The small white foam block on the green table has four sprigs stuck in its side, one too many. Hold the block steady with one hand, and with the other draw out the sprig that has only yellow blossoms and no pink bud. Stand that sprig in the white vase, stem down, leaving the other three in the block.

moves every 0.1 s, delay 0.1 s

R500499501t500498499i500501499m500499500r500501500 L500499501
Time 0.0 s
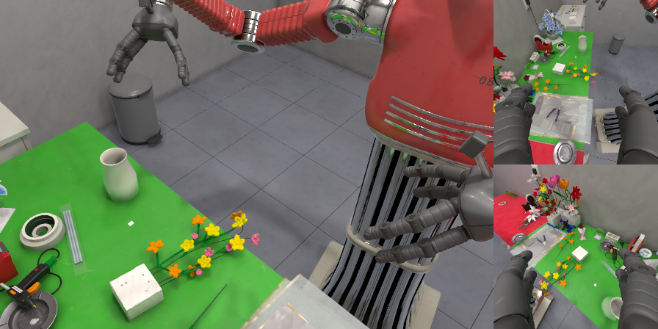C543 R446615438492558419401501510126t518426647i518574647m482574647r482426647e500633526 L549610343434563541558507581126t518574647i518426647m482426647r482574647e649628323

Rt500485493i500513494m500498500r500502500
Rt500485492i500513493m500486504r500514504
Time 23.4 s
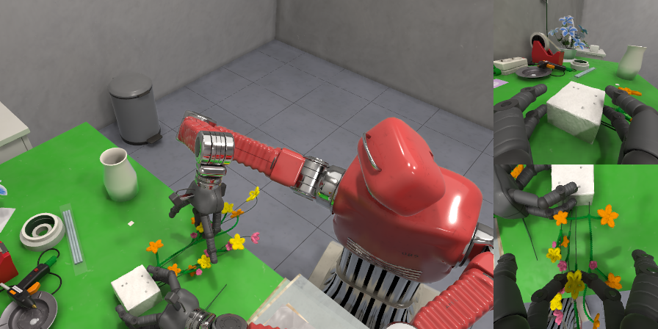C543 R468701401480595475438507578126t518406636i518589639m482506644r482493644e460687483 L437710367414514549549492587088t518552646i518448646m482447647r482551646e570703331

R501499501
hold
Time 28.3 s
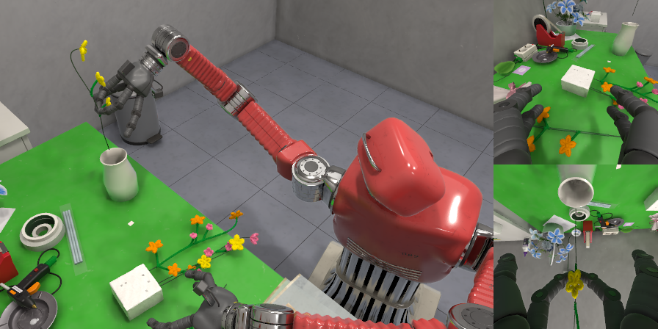C543 R409653457431552449560502420126t518406636i518589639m482506644r482494644e490686518 L462695353423547544550500587104t518560647i518440647m482439647r482560647e589665320

hold
hold
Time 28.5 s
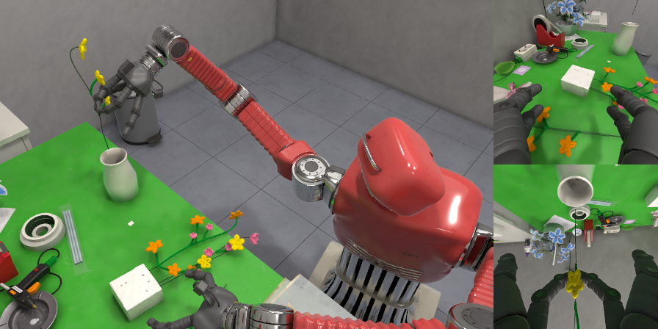C543 R409653457431552449560502420126t518406636i518589639m482506644r482494644e490686519 L462695353423547544550500587104t518560647i518440647m482439647r482560647e589665320

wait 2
L500499501
L500499502
hold
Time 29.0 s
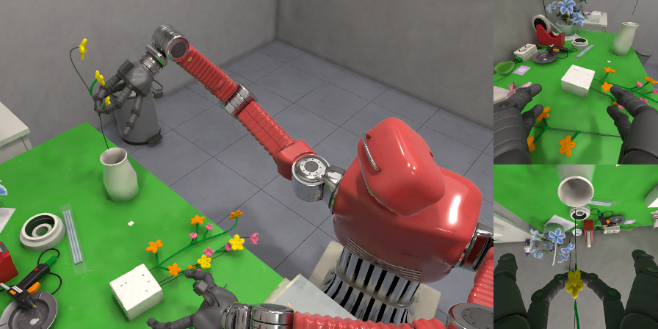C543 R409653457431552449560502420126t518406636i518589639m482506644r482494644e490686519 L461695353423547544550500587104t518560647i518440647m482439647r482560647e588665321

L501498501500501500500
hold
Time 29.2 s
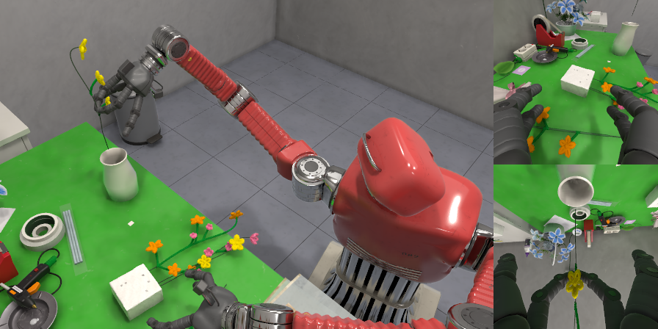C543 R409653457431552449560502420126t518406636i518589639m482506644r482494644e490686519 L461695353423547544550500587104t518560647i518440647m482439647r482560647e588665321

hold
R501503500500500499500
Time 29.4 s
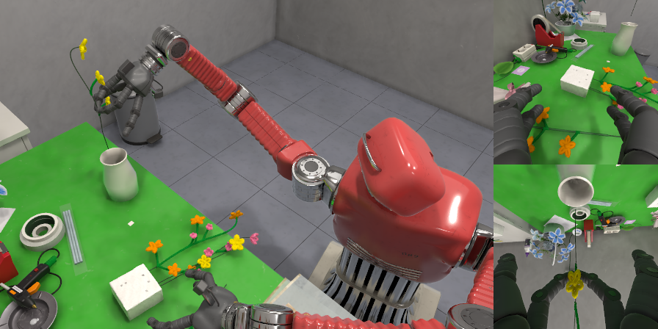C543 R409653457431552449560502420126t518406636i518589639m482506644r482494644e490686519 L462695353424547545550500586104t518560647i518440647m482439647r482560647e588666320

R501508500500500498500
R500517500501499498500
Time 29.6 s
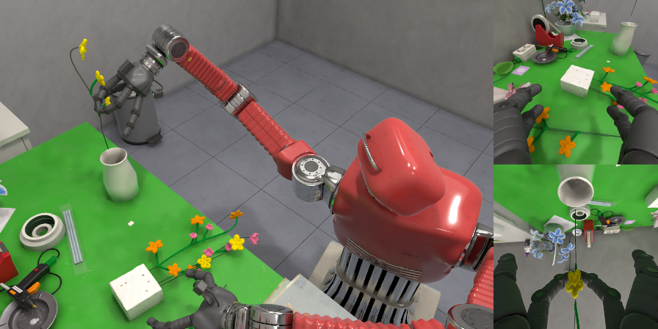C543 R409654457432553450560501420126t518406636i518589639m482506644r482494644e490686519 L462695353424547545550500586104t518560647i518440647m482439647r482560647e588666320

R500524500501499498500
R500530499e510514509
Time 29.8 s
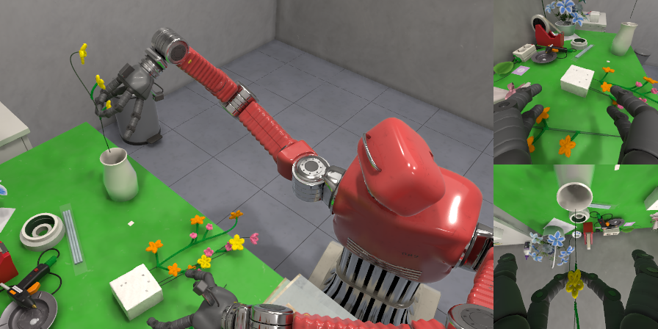C543 R409658457433554449561501420126t518406636i518589639m482506644r482494644e492688520 L462695353424547545550500586104t518560647i518440647m482439647r482560647e588666320

R500533499e512516510
R499535499e514516510
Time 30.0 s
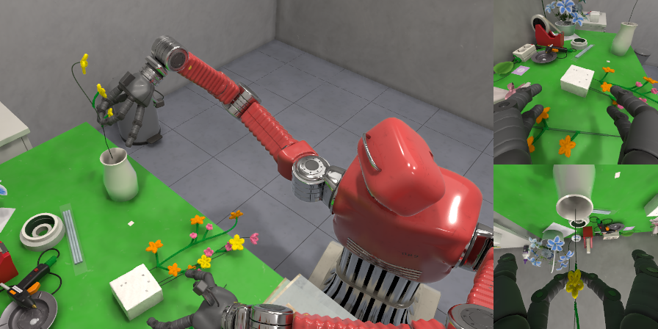C543 R409665457433555449561501420126t518406636i518589639m482506644r482494644e494692522 L462695353424547545550500586104t518560647i518440647m482439647r482560647e588665321

R500535500e516514510
R500532500e514512508
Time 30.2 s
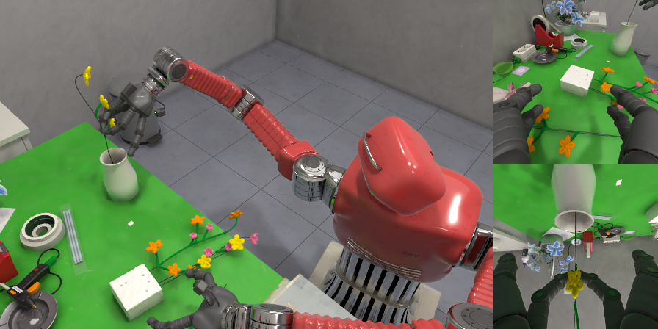C543 R408672456433554449561501420126t518406636i518589639m482506644r482494644e498695524 L462695353424547545550500586104t518560647i518440647m482439647r482560647e588666320

R500529500e512510507
R500522500
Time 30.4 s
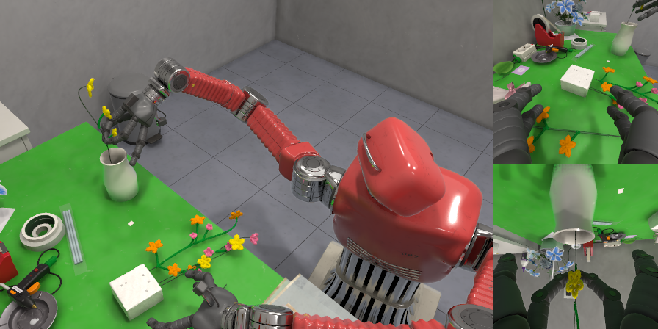C543 R408679456433554450561501420126t518406636i518589639m482506644r482494644e500697526 L462695353424547545550500586104t518560647i518440647m482439647r482560647e588666320

R501517500
R501512500
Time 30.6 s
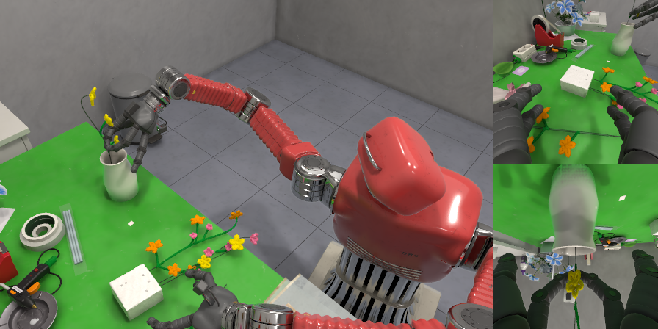C543 R408684456433554449561501420126t518406636i518589639m482506644r482494644e502698527 L462695353424547545550500586104t518560647i518440647m482439647r482560647e588666321

R500510500
R500505501
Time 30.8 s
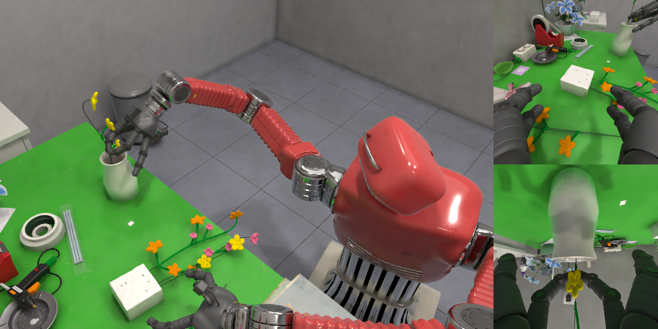C543 R408686456433555449561501421126t518406636i518589639m482506644r482494644e503699527 L462695353424547545550500586104t518560647i518440647m482439647r482560647e588666320

R500502501
hold
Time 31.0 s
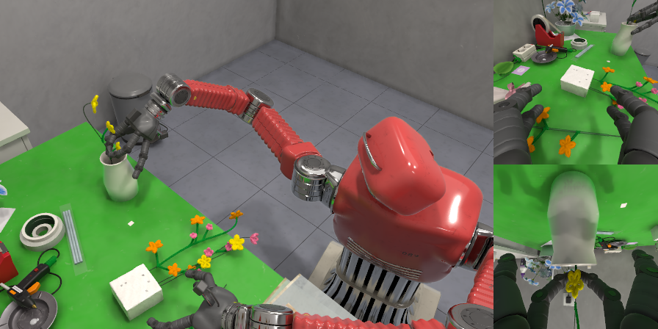C543 R408688456433555449561501420126t518406636i518589639m482506644r482494644e503699528 L462695353424547545550500586104t518560647i518440647m482439647r482560647e588666320

hold
R501498501t500506504i500488505m500510503r500490503 Lm500501500
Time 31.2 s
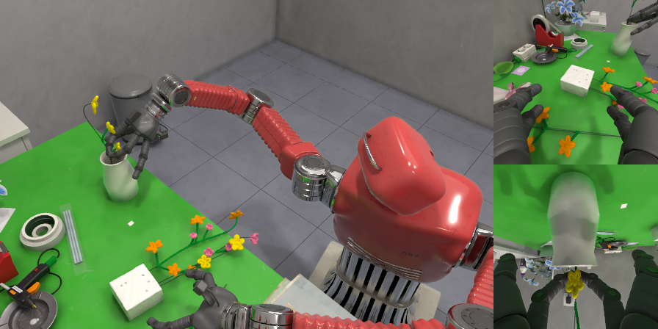C543 R408688456433555449561501421126t518406636i518589639m482506644r482494644e503699528 L462695353424547545550500586104t518560647i518440647m482439647r482560647e588666321

Rt500529511i500472508m500560501r500441501 Lt500503500i500496500m500497500r500503499
R501497501i500476507m500571497r500429497 Lt500507500i500493500m500494500r500507499
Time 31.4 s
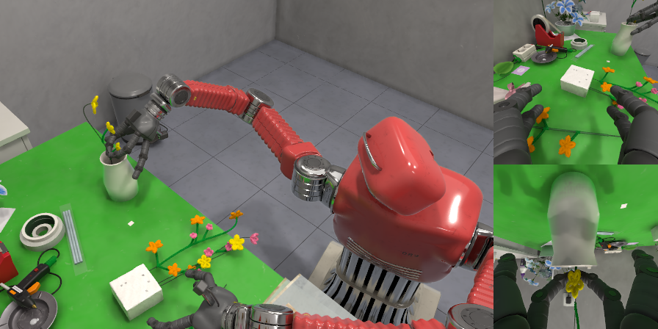C543 R408688456433555449561501421126t518409638i518583642m482510645r482490645e503699528 L462695353424547545550500586104t518560646i518440647m482439647r482560647e588666321

Ri500487503m500555496r500446496 Lt500509500i500490500m500490500r500510500
Rt500503501i500501501m500522497r500478497 Lt500508501i500489500m500489500r500511500
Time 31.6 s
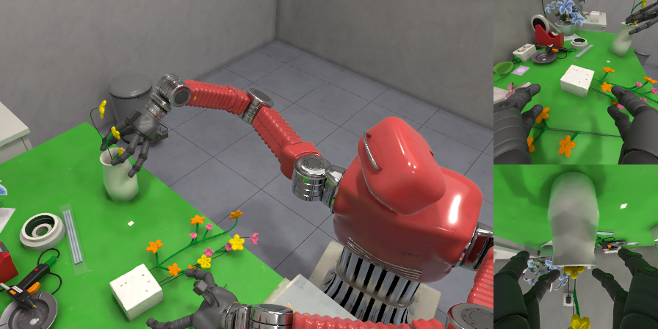C543 R408687456433555450561501421117t518432647i518565646m482560647r482439647e503699528 L462695353424547545550500586114t518565647i518435647m482435647r482564647e588666321

Rt500495500i500507500m500505501r500495501
Rt500493500i500508500m500502502r500498502 Lt500505500
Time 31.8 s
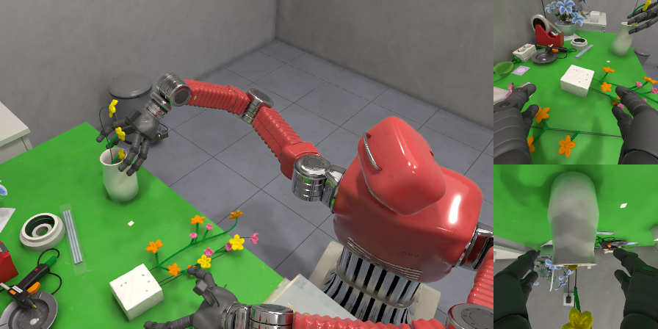C543 R408687456433555450561501420118t518433647i518567647m482572645r482428645e503699528 L462695353424547545550500586126t518570647i518428647m482427646r482572647e588666321

Rt500494500 Lr500501500
hold
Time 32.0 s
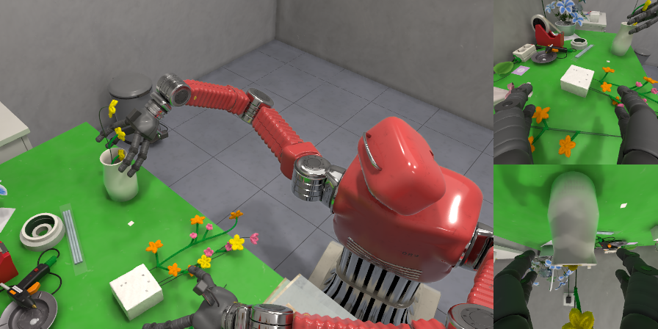C543 R408687456433555450561501420126t518428647i518573646m482574646r482426646e503699527 L462695353424547545550500586126t518573647i518426647m482426647r482574647e588666321

hold
R500497501
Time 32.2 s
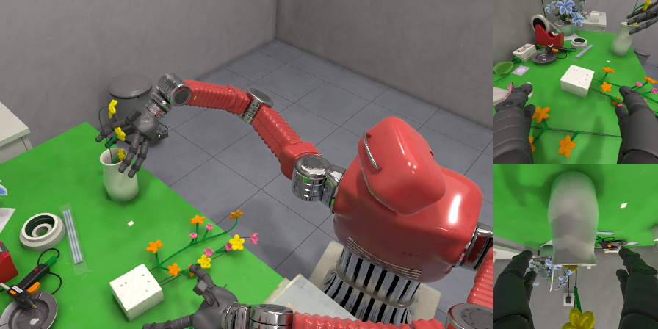C543 R408687456433555450561501421126t518425647i518574647m482574646r482426646e503699527 L462695353424547545550500586126t518574647i518426647m482426647r482574646e588666321

R504496503
R509495507
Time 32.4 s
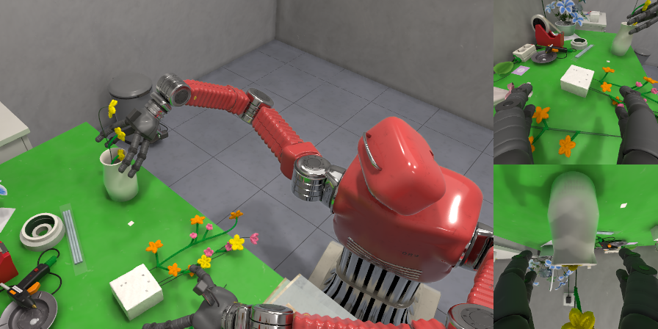C543 R408687456433555449561501421126t518425647i518574647m482574646r482426646e503699528 L462695353424547545550500586126t518575647i518426647m482426647r482574646e588666321

R517492513
R523489517e516505506
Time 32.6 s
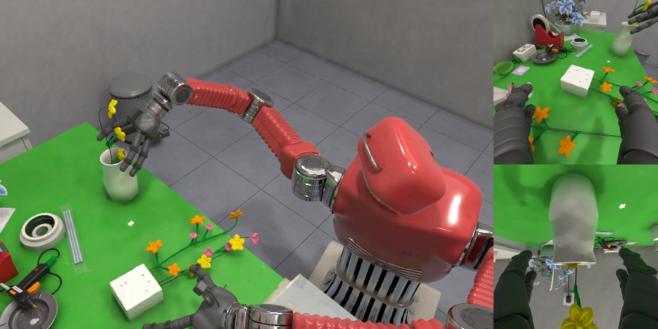C543 R410686458433555450561501420126t518425647i518574647m482574646r482426646e506699529 L462695353424547545550500586126t518575647i518426647m482426647r482574646e588666321

R528486521e519506507
R529484521e520505507
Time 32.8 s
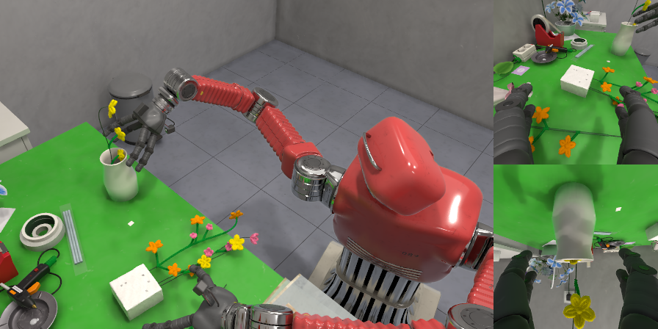C543 R416684461433555450561501420126t518425647i518574647m482574646r482426646e510700530 L462695353424547545550500586126t518575647i518426647m482426647r482574646e588666320

R528481522e518502506
R526481520e516501505
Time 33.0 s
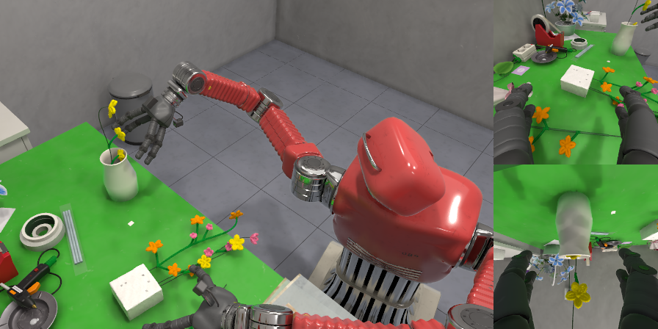C543 R422681466433554450560501420126t518425647i518574647m482574646r482426646e514701532 L462695353424547545550500586126t518575647i518426647m482426647r482574646e588666320

R520485515e511499503
R514489510e507499502
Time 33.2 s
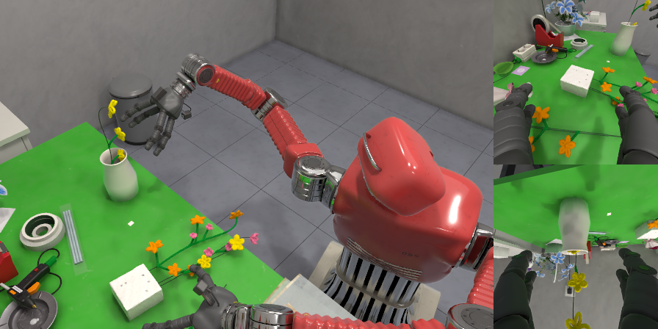C543 R427677470433554450560501420126t518425647i518574647m482574646r482426646e517701532 L462695353424547545550500586126t518575647i518426647m482426647r482574646e588666320

R508493506e504499501
Re501500500
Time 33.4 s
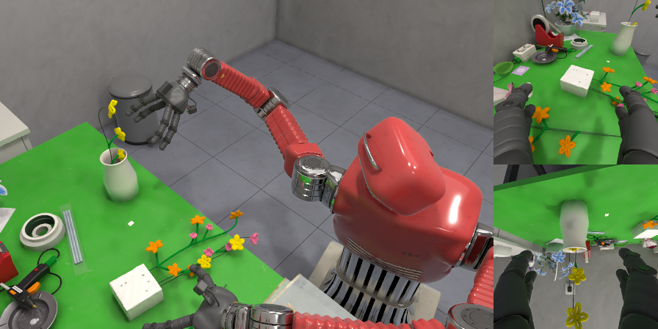C543 R429675471433555450561501420126t518425647i518574647m482574646r482426646e518701533 L462695353424547545550500586126t518575647i518426647m482426647r482574646e588666320

hold
hold
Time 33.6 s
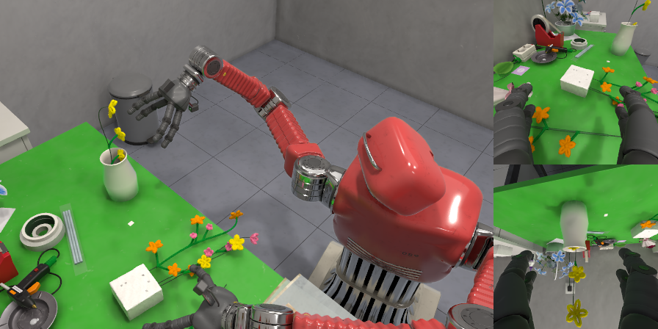C543 R429675471433555450561501420126t518425647i518574647m482574646r482426646e518701533 L462695353424547545550500586126t518575647i518426647m482426647r482574646e588666320

hold
hold
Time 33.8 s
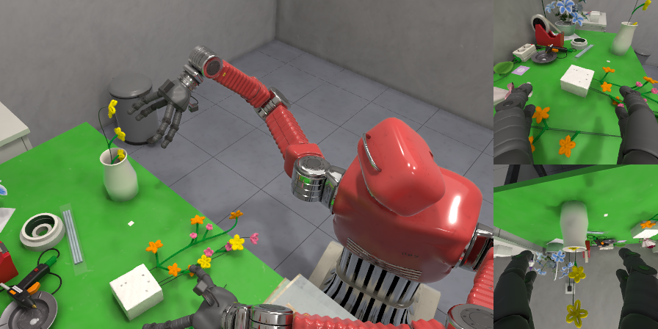C543 R429675471433555450561501421126t518425647i518574647m482574646r482426646e518701533 L462695353424547545550500586126t518575647i518426647m482426647r482574646e588666320

hold
hold
